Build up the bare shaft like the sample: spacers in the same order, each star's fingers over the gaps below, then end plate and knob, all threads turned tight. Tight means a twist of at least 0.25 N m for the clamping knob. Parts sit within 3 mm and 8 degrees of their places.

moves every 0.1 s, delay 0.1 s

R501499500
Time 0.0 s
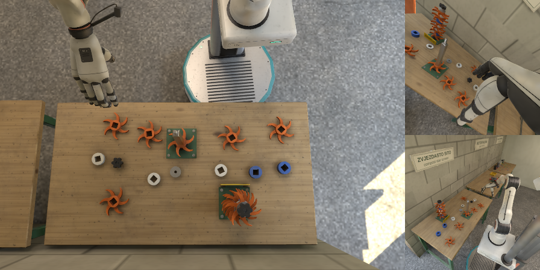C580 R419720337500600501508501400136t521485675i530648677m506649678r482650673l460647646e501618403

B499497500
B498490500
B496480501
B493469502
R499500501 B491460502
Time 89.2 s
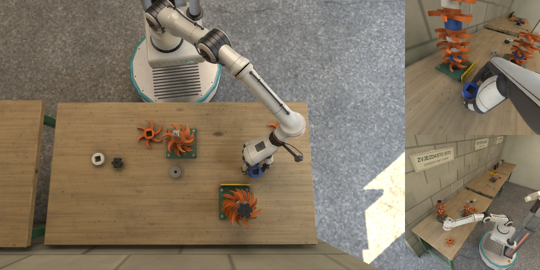C580 R556790261510589456402500478029t522533676i521603678m509563591r486558581l469558574e508723375

R469460512500499499500
R464461514
R461461514m500500499r500502499
R462463514501500501500
R463463514
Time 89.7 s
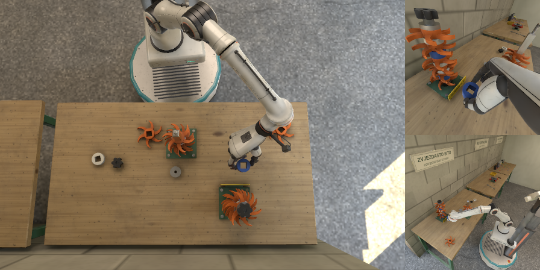C580 R537769268511589456403501476030t521533676i522603678m509564589r486561579l469559572e493699386

R463462514500500501500
R463460514
R464461514
R464460514501500501500
R464460514
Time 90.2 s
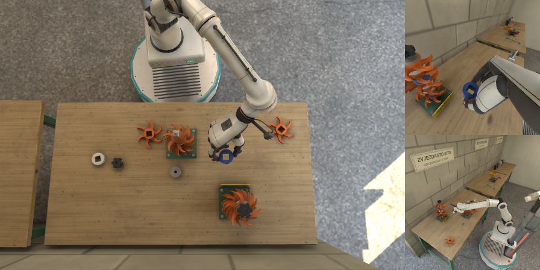C580 R518749275512589456403500475030t521533676i522603678m509564589r486561579l469559572e478685398

R463460514
R463462515
R462463516
R461466516
R458468517
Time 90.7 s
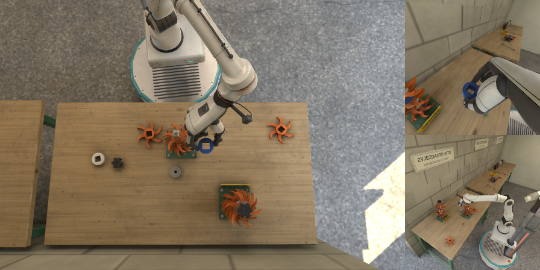C580 R498729283511589456403500475030t521533676i522603678m509564589r486561579l469559572e466678411

R457472519
R456476520500500500500
R458481519
R467492515500500501500
R479503510
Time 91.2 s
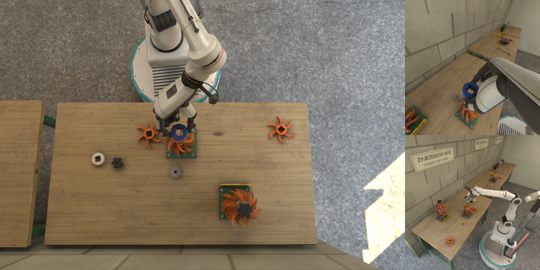C580 R477718292512589456403501475030t521533676i522603678m509564589r486561579l469559572e456676424

R490505504
hold
hold
hold
hold
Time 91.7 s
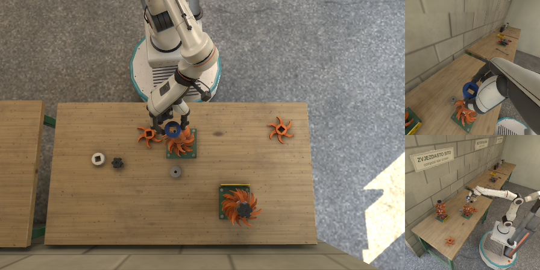C580 R474719293511589456403500475030t521533676i522603678m509564589r486561579l469559572e454675428

hold
R500500501
hold
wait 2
R500508500
R500517500500501499500
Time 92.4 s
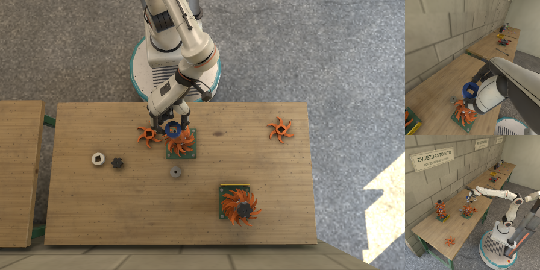C580 R474720293511589456403500475030t521533676i522603678m509564589r486561579l469559572e454675428

R501522500t504537489i504464489
R500522501
R500519501
R500515501
R499515501500501500500
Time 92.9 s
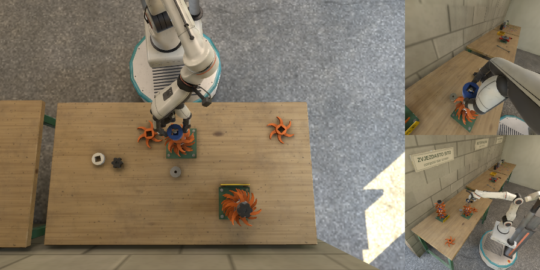C580 R475731293511589456403500476030t522533676i520603677m509564589r486561579l469559572e454675428

R499519500t503536489i506465490
R499529500
R499536501
R499534501
R499526501
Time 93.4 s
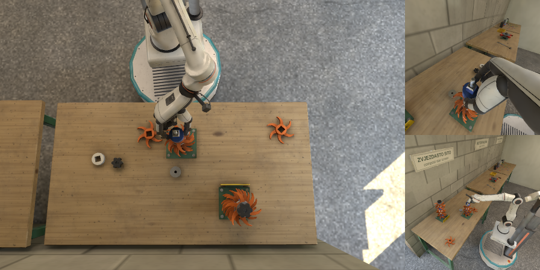C580 R474748293511589456403500476030t522533676i521603678m509564589r486561579l469559572e455675426

R499517500
R500510500
R499505501
hold
Rt503537489i505464489
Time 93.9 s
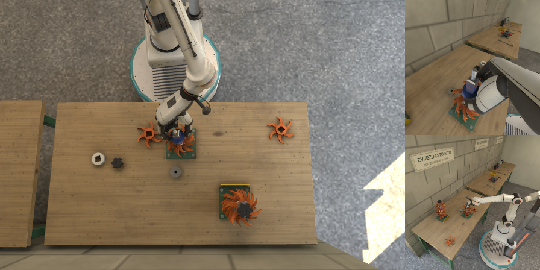C580 R474753293511589456403500476030t522532676i521603678m509564589r486561579l469559572e455675426

hold
Rt502528493i503472493
R500500500t501510498i501490498
R500499500t500499500i500501500
Rt500499500i500501500
R499499501t500499500i500501500
Rt500498500i500502500
Rt500494500i500505500m500499503r500499502l500499502
Rt500487500i500512500m500499508
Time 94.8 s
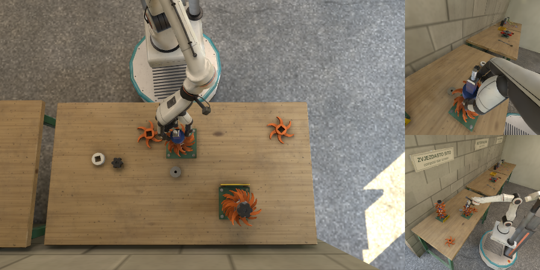C580 R475753293511589456403500476035t521529677i521606678m509564589r486561579l469559572e455675426

Rt500489500i500509500m500497510r500497508l501497507
R499498500t500494500i500504500m500499510r500498505l501499504
R499491502m500500508r500496506l502497505
R499482505500499500500r500498505l501498504
R496473516500497500500m500500503r500498504l501498504
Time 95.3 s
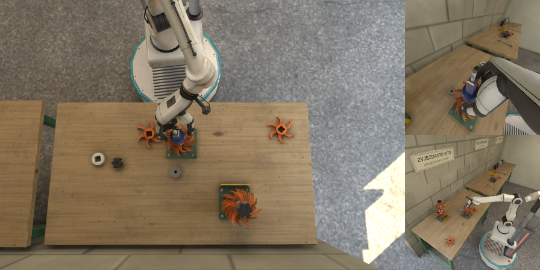C580 R474750294511589456403500476050t521517677i521615678m509562603r486556588l470555580e455675426

R491469528501494500500r500500503
R480477531502492501500m500500501r500501502l500501502
R469491525503490501500r500501502
R463510512503489501500r500501502l500501502
R459522501503488501500
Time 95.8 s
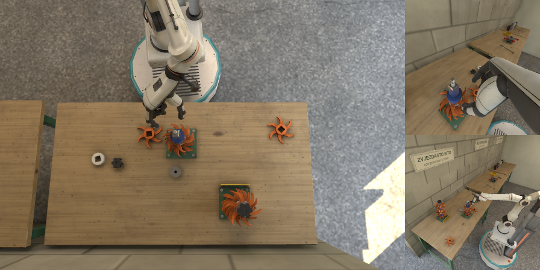C580 R462742306517591461408500460050t521517677i521615678m509562605r486557593l469555584e448677447

R458528495504487502500
R458528494503485503500
R461529494503485503500
R464532494502486503500
R472539495501489503500
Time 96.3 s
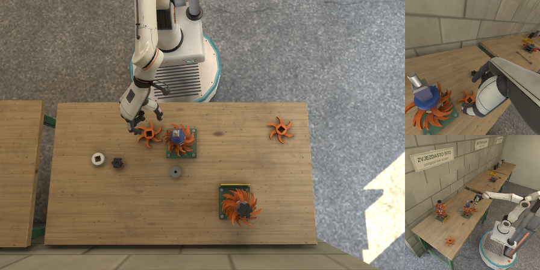C580 R444756304523594473421501439050t521517677i521615678m509562605r486557594l470555585e452677448

R483546498501494503500
R491550499500498502500
R496551499
R499542500499500500500
R500532500
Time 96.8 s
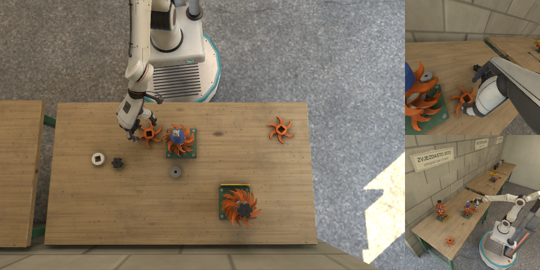C580 R437782303523595477427500431050t521517677i521615678m509562605r486557594l470555585e454676438

R500516500
R500506501
hold
hold
R500506500t500502500i500498500
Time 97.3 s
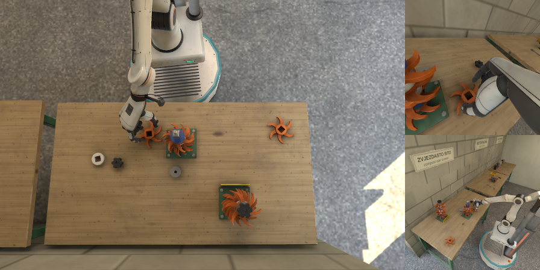C580 R437788303523594476427500431050t521517677i521615678m509562605r486557594l470555585e453675433

R500513501t500505500i500495500
R500519502t500505500
R500519502500500501500t500505500i500495500
R500515501t500504500i501496500l501500499
R500508500t500512499i501488499m500500496r500501497l501501497
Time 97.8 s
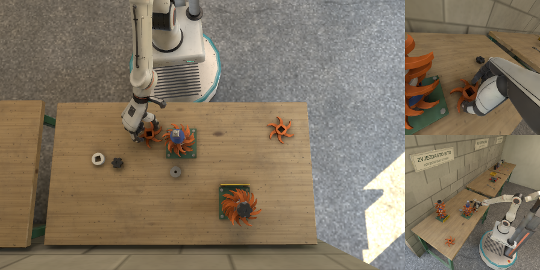C580 R437796304522595476427500431041t521523677i521609678m509562605r486557594l470555585e453675429

R500504501t500502500i500498500m499500500r499500500l501500500
Rt500497500i500503500m500500501r500500501l500500501
Ri499506501
hold
Rt500504500i500498500
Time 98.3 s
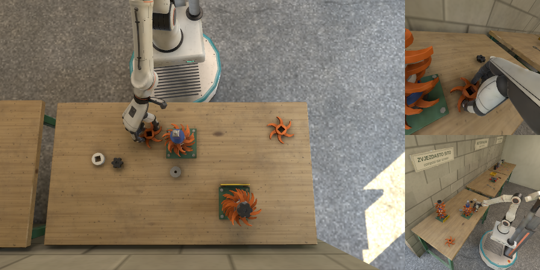C580 R437798304522595476427500431040t521524676i521609678m509562605r486557594l470556584e453675427

R500500500t500510500i500491500
R499501500t500513500i500488500
Rt500501500i500499500
Rt500509498i501491498m500500498r500500498l500500499
Rt502525494i503477494m500500496r500500496l501500496
Rt503538488i505464488m500500495r500500496
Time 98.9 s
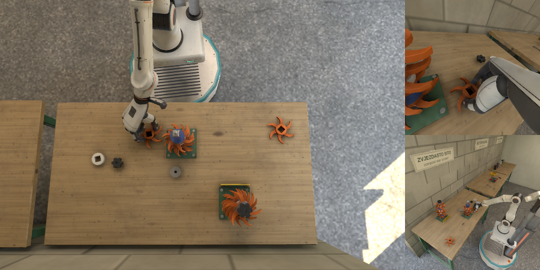C580 R437798304522595476427500431028t522532676i522601678m509562605r486557593l470556584e452675427

Ri505464488m500500495r500500496l501501496
Rt503538488i505462487m500500495r499500496l501501496
Rm500500496r499500496
Rm500500496r500501496l500501497
R500498500m500500496r500501496l500501497
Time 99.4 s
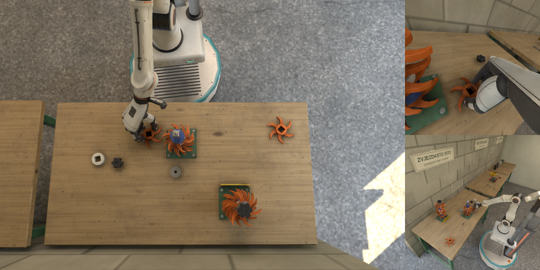C580 R437798304522595476427500431024t521535676i521599677m509562597r486557586l470557578e452675427

R500489500i506463488m500500496r500501496l500501497
R499477499t503537488m500501496r500501497l500501497
R498465496500501500500
R497457492500503500500i506464488m500502498r499502498l500501498
R495452489501503500500
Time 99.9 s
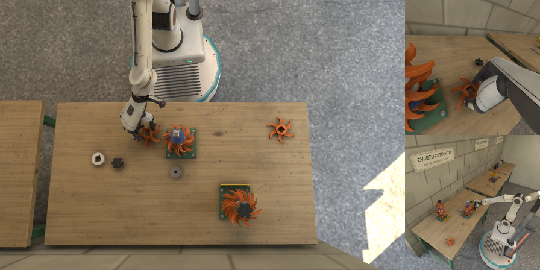C580 R436787303522595476426499433025t521535676i520599677m509563590r486558581l469559573e453675434

R494449486501503499500
R496449486500503499500t503536489i506464489r500502499
R499448486500502500500
R504449487
R509450488500499500500
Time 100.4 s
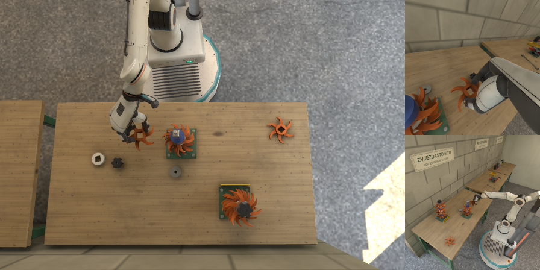C580 R434760295521595475423500437025t521535676i521599678m509564589r486561579l469559572e453675436

R513449490500497500500t503535489i506466489
R517450491500495500500t503534490i506467490
R521452492500494500500t502533490
R523453493500494500500t502534490
R526454495500495499500t503535489i504466489
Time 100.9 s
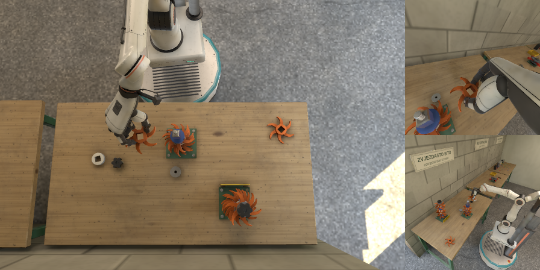C580 R442736290521595476426500432025t521535676i523599678m509564589r486561579l469559572e453675435

R530457496500496499500
R536463499500499500500
R541472503500503500500t504536489i503464488
R544489509500509499500
R544503513500512499500
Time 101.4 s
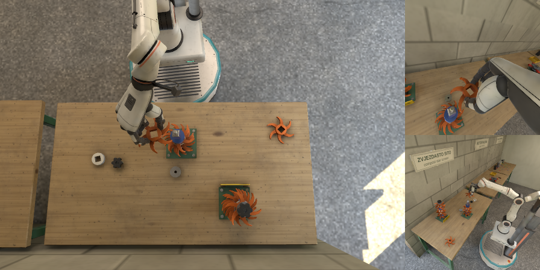C580 R462714290521595477427499432025t520535676i521599678m509564589r486561579l469559572e453675431

R532514511500510499500t505535489i506466489
R517517506500506499500
R506512503t504534490i506467490
R501504501
hold
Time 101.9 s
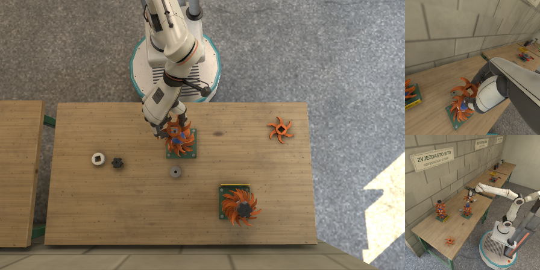C580 R474719293519595473419500442025t521535676i522599678m509564589r486561579l469559572e453675431

hold
R499509500500501500500t504535489i504466489
R499518500500502500500
R499523500
R498523501500501499500
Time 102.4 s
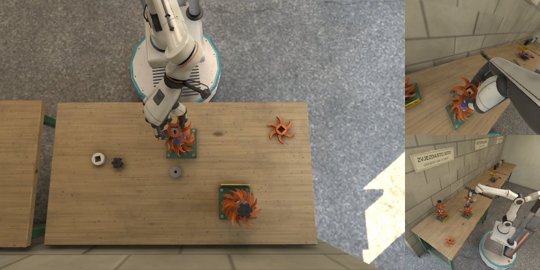C580 R474724293518595473418500443025t522535676i523599678m509564589r486561579l469559572e453675431

R498520501
R499516501499501500500
R500517501
R500521501
R499525500
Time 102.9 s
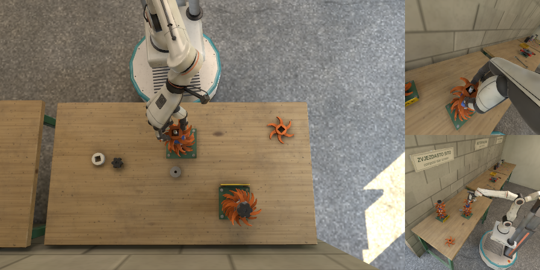C580 R474735293519594473417500444025t522535676i523599678m509564589r486561579l469559572e453675432

R499525500
R499519500
R499511501
R499504501
hold
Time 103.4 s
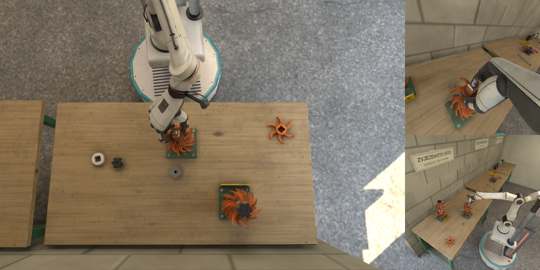C580 R474746293519594472417500444025t522535676i523599678m509564589r486561579l469559572e453675431

hold
R500500500t503527493i502473493
R500499500t501509498i500491498
Rt500499500i501500500
Rt500499500i501501500
Rt500499500i501502500
